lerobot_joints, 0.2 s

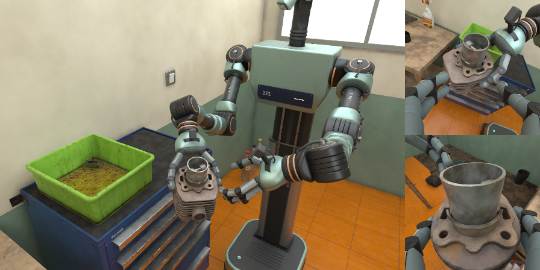R joints 43 -10 83 24 -84 53, 717 -37 1189, 55 56 -62, 73 -68 3, 111, tips 0 -61 148, 12 67 146, -12 67 146. L joints 65 3 44 -117 97 -145, 707 61 1235, 7 -87 -49, -94 -23 26, 73, tips 0 46 145, 12 -44 146, -12 -44 146. Torso joints 838. Camera 1225 307 1651, -75 -48 -46, -54 84 1
{"right_j1.pos": 42.9, "right_j2.pos": -10.3, "right_j3.pos": 83.0, "right_j4.pos": 24.0, "right_j5.pos": -84.3, "right_j6.pos": 52.9, "right_grip.pos": 88, "right_thumb_x.pos": 0.0, "right_thumb_y.pos": -61.0, "right_thumb_z.pos": 147.6, "right_index_x.pos": 11.5, "right_index_y.pos": 67.4, "right_index_z.pos": 146.1, "right_middle_x.pos": -11.5, "right_middle_y.pos": 67.5, "right_middle_z.pos": 146.3, "left_j1.pos": 64.8, "left_j2.pos": 2.7, "left_j3.pos": 44.4, "left_j4.pos": -117.3, "left_j5.pos": 96.7, "left_j6.pos": -144.7, "left_grip.pos": 58, "left_thumb_x.pos": 0.0, "left_thumb_y.pos": 46.1, "left_thumb_z.pos": 145.2, "left_index_x.pos": 11.5, "left_index_y.pos": -44.4, "left_index_z.pos": 146.5, "left_middle_x.pos": -11.5, "left_middle_y.pos": -44.4, "left_middle_z.pos": 146.5, "t1.pos": 837.8}

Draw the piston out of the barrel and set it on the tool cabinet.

{"right_j1.pos": 39.1, "right_j2.pos": -10.2, "right_j3.pos": 83.6, "right_j4.pos": 24.0, "right_j5.pos": -81.4, "right_j6.pos": 44.5, "right_grip.pos": 77, "right_thumb_x.pos": 0.0, "right_thumb_y.pos": -8.9, "right_thumb_z.pos": 142.7, "right_index_x.pos": 11.5, "right_index_y.pos": 18.3, "right_index_z.pos": 146.2, "right_middle_x.pos": -11.5, "right_middle_y.pos": 18.0, "right_middle_z.pos": 146.5, "left_j1.pos": 68.1, "left_j2.pos": -2.3, "left_j3.pos": 44.9, "left_j4.pos": -128.7, "left_j5.pos": 97.2, "left_j6.pos": -145.2, "left_grip.pos": 58, "left_thumb_x.pos": 0.0, "left_thumb_y.pos": 45.9, "left_thumb_z.pos": 145.3, "left_index_x.pos": 11.5, "left_index_y.pos": -44.2, "left_index_z.pos": 146.5, "left_middle_x.pos": -11.5, "left_middle_y.pos": -44.2, "left_middle_z.pos": 146.5, "t1.pos": 838.6}
